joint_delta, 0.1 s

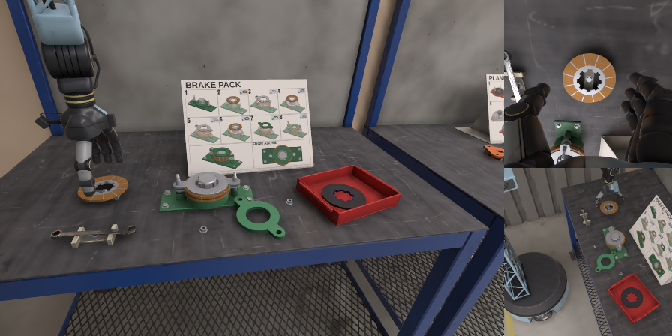R joints 11 68 7 97 -21 17 16, 702 -62 76, 0 0 -100, 100 -7 0, 138, tips 0 -82 176, 30 80 178, 0 79 178, -30 80 178. Torso joints 891. Base. Camera -1 -283 447, 84 -24 -49, -25 -97 4

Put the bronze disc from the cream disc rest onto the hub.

R500509499492500498499499t500500500i500499500m500501500r500499499 B500500500
